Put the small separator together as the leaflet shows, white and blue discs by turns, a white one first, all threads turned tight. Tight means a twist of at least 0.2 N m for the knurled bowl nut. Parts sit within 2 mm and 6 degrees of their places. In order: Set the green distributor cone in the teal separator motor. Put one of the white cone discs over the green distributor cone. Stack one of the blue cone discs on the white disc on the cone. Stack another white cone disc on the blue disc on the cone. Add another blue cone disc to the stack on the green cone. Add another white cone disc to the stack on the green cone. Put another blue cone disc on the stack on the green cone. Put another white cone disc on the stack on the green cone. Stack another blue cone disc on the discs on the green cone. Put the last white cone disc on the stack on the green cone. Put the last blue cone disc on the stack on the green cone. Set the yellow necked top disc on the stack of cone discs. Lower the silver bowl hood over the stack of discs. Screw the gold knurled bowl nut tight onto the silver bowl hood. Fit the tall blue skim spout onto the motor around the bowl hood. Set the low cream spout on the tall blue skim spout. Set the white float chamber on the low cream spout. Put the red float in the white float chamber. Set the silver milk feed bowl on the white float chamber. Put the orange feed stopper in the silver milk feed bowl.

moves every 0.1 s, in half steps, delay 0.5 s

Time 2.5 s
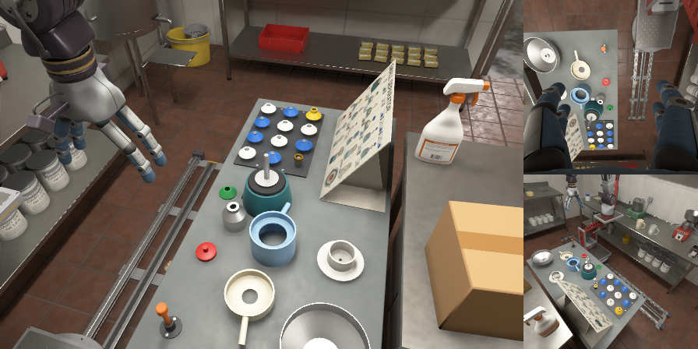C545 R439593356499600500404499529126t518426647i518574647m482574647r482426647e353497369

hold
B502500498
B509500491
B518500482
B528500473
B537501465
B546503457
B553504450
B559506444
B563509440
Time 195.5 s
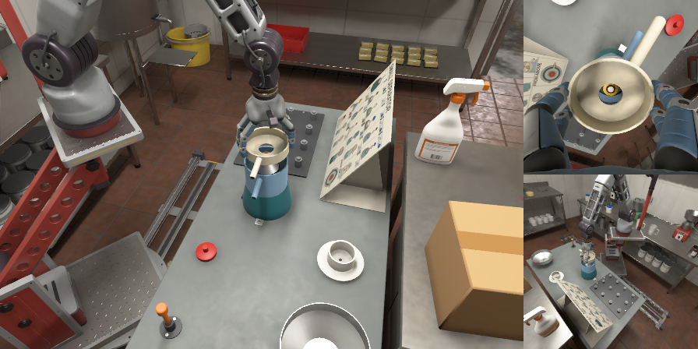C545 R500652431499600500403499475107t519438647i518562647m482562647r482438647e443515442

R497528499500498500500
R500530500
R500526500
R500522500
R500518500
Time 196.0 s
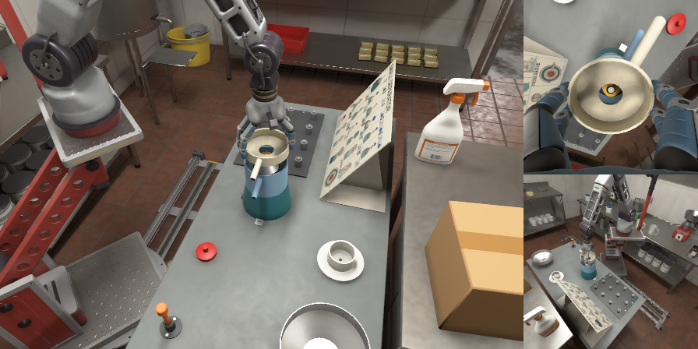C545 R500654431500600500403500475107t519438647i518562647m482562647r482438647e444516442

R502516499
R500508500
hold
Rt499517501i501471501m501471501r501530501
hold
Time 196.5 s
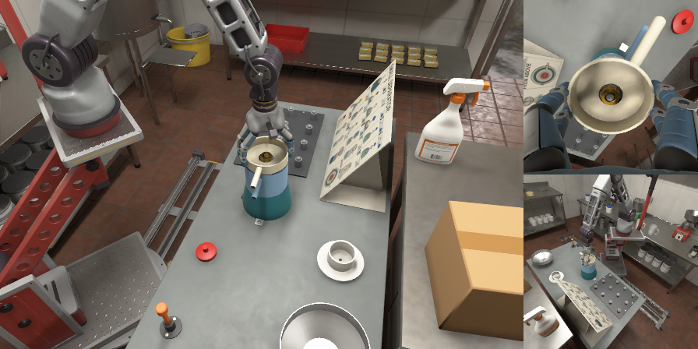C545 R500660431499600500403499474107t519438647i518562647m482562647r482438647e448520441

Rt499513501i501478502m501478502r501523502
Rt500504501i500493501m500493501r500508501
R500500500t500500501i500501500m500501500r500499500
R500498500t500500501
R500496500t500500501i500501500m500501500
R500496500t500499500r500500501
R500496500t500497500i500502501m500502501r500498501
R500492500t500493499i500507500m500507500r500493500
R500488500
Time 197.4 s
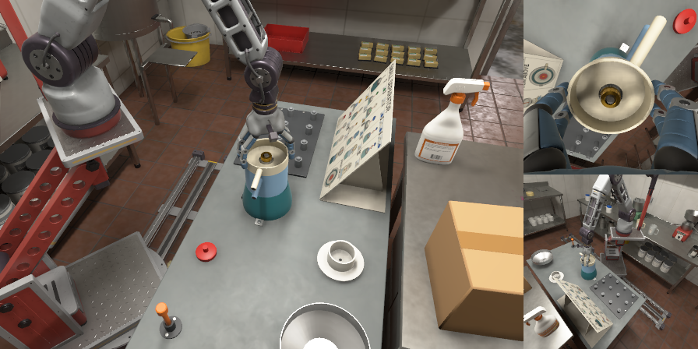C545 R500661431500600500403500474111t518436647i518564647m482564647r482436646e449520441

R500482500r500496500
R502472499m500501500
R502450499
R505430496r500501500
R518428480
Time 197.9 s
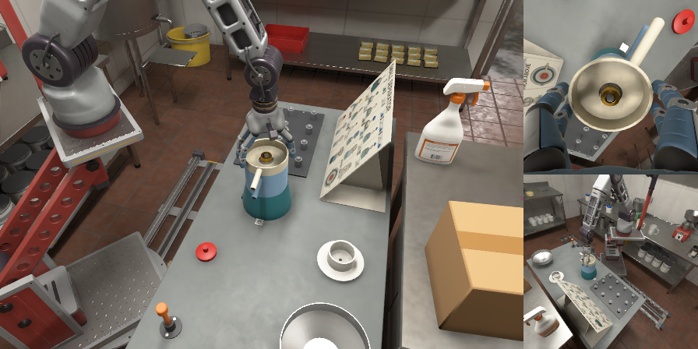C545 R500659431500600500403500474124t518430647i518570647m482570647r482429647e448519441

R534442461
R554466440
R568490426
R572516420
R567534424
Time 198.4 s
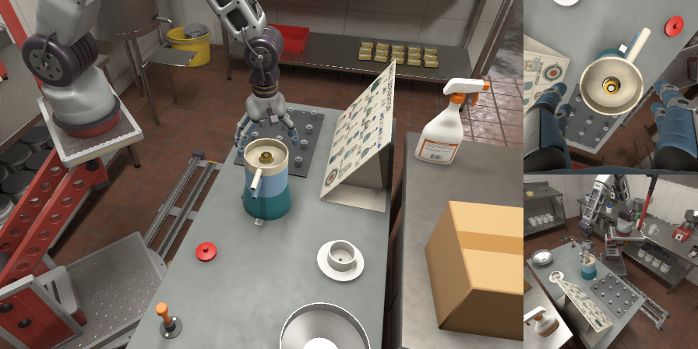C545 R501646429500600500403500474126t518429647i518571647m482571647r482429647e440513442

R561556431
R557572437
R554580440
R552580441
R550582442
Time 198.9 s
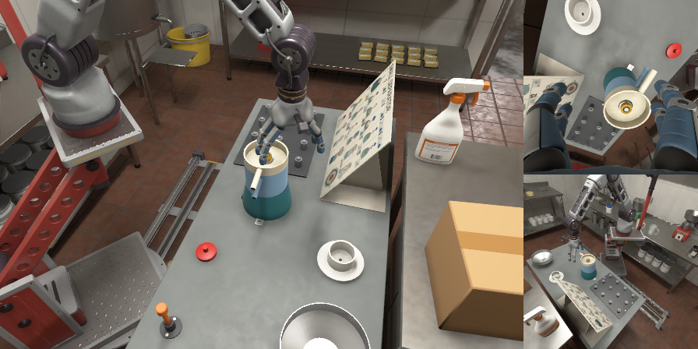C545 R517644411499600500403499474126t518429647i518571647m482571647r482429647e449522433

R551582444
R553582443
R552580441
R548576447
R542566454
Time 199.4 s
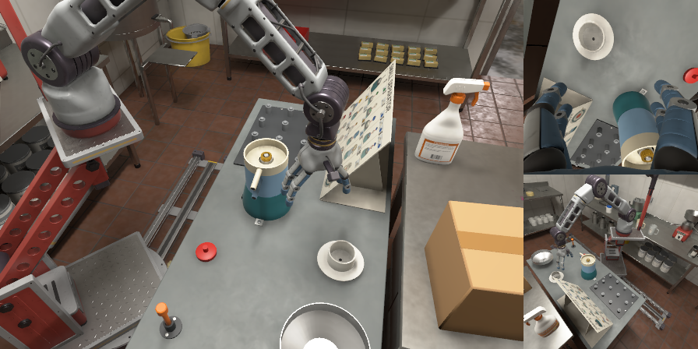C545 R532664395499600500403499474126t518429647i518571647m482571647r482429647e463544422

R530546467
R518528480
R508512493
R503504497
hold
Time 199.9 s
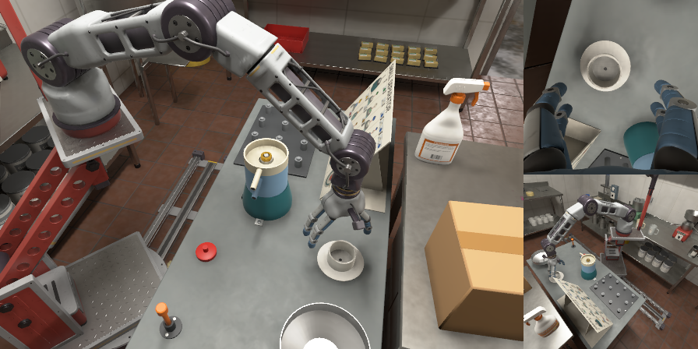C545 R545684381499600501403499474126t518429647i518571647m482571647r482429647e473572413

hold
R501524497t500502500i500498500m500498500r500501500
R503544497t500505500i500495500m500495500r500505500
R501548497t500508500i500492500m500492500r500508500
R499532498t500510500i500490500m500490500r500510500
R500522500t500509500i500490500m500489500r500510500
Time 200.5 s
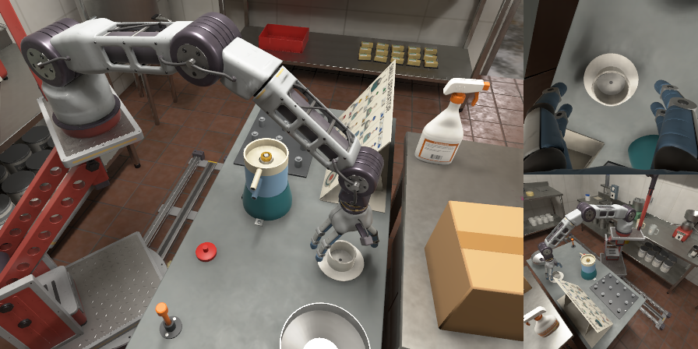C545 R547688378500600500403500474126t518429647i518571647m482571647r482429647e473578412

R500516500t500507500i500489500m500489500r500511500
R500508500t500505500i500489500m500489500r500511500
Rt500505500i500490500m500496500r500509500
Rt500506500i500496500m500496500r500504500
Rt500507500i500497500m500496500r500503500
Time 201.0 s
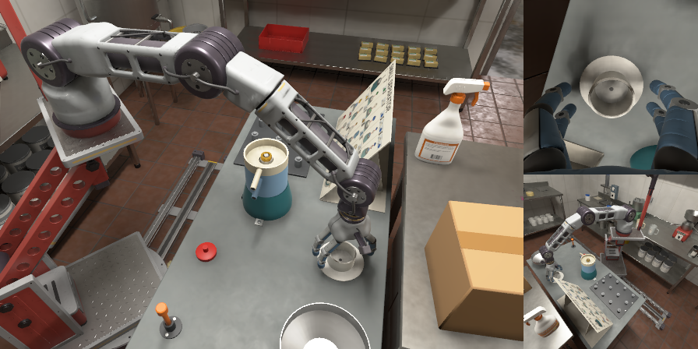C545 R548697378500600500403500474106t518439647i518561647m482561647r482439647e475586411

Rt500501500i500493500m500492500r500507500
Rt500497500i500499500m500499500r500500499
Rt500500499i500499500m500499500r500501500
Rt500505500i500498500m500497500r500502500
Rt500507500i500496500m500495500r500505500
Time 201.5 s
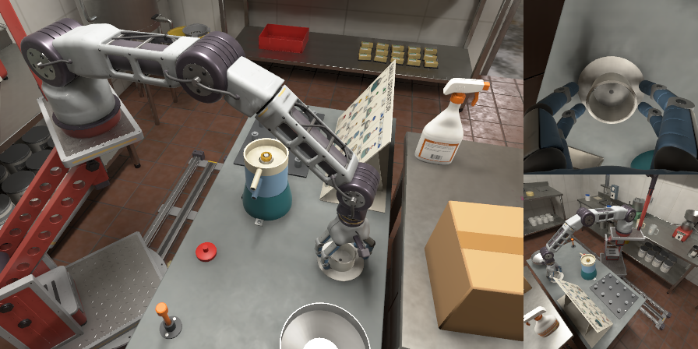C545 R548699378500600500403500474084t518449647i518548647m482550647r482451647e475587411

Rt500506500i500495500r500505500
Rt500504500i500495500m500495500r500505500
Rt500504500i500495500m500495500r500505500
Rt500505500i500495500m500495500r500505500
Rt500505500i500495500m500495500r500505500
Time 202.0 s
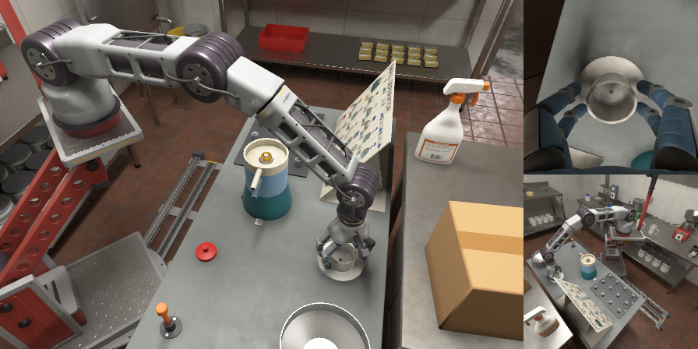C545 R548698378500600500403500474075t518453647i518544647m482544647r482456647e475587411

Rt500505500i500495500m500495500r500505500
Rt500505500i500500499m500499500r500501500
Rt500505500r500500499
Rt500502499i500496499m500496499r500503499
Rt500508499i500484498m500485498r500514498
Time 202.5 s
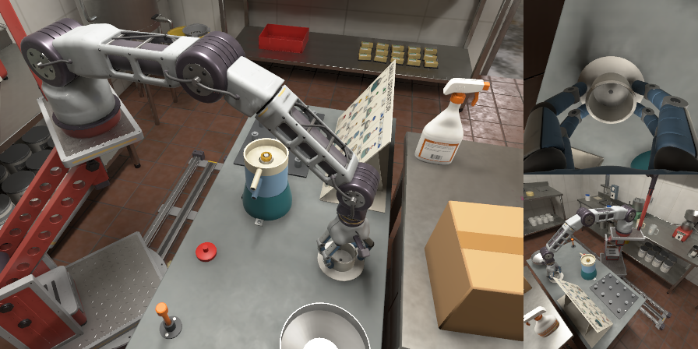C545 R548698378500600500403500474061t518460647i518537647m482538647r482462647e475587411

Rt500514497i500475495m500475494r500523495
Rt500518496i500473493m500472493r500528494
R500496500m500474493
R500490500
R499474503r500527493
R497456503
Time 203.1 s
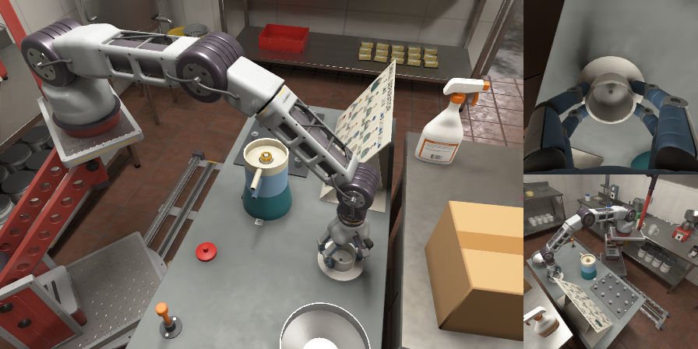C545 R548699378500600500403500474055t518464646i518535646m482536647r482463646e475587411

R490436513
R478424526
R466414539
R458414546
R456414552
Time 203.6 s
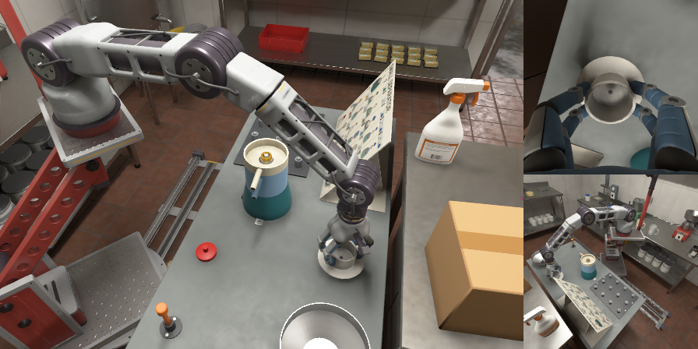C545 R547693378500600500403500474053t519465646i518534646m482535646r482463646e474582411

R454416552
R454416552
R452416553
R454414552
R454414552
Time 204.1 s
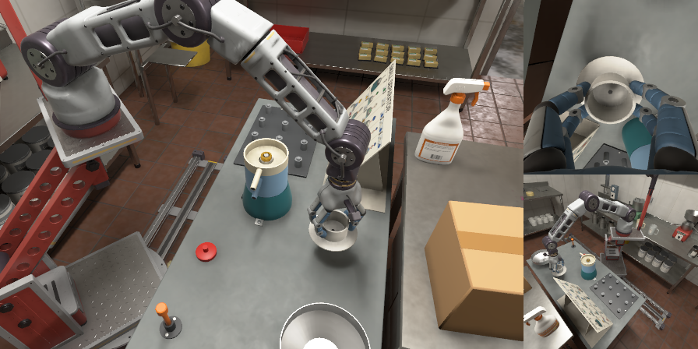C545 R538672388500600500403500474053t519465646i518534646m482535646r482464646e468555418

R451422556
R448434559
R442454566
R435474575
R432492578
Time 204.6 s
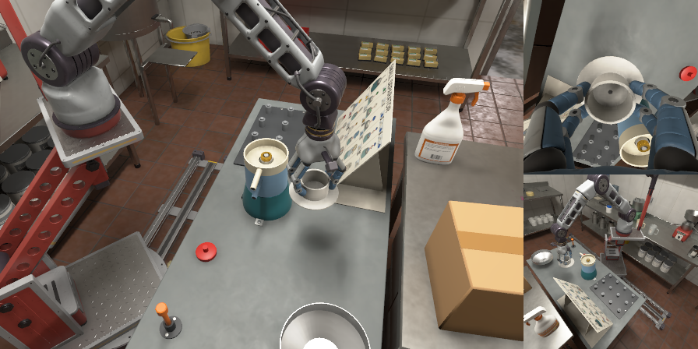C545 R526650402500600500403500474053t519465646i518534646m482535646r482464646e455530427

R433502576
R443516563
R456528547
R475530529
R488524513
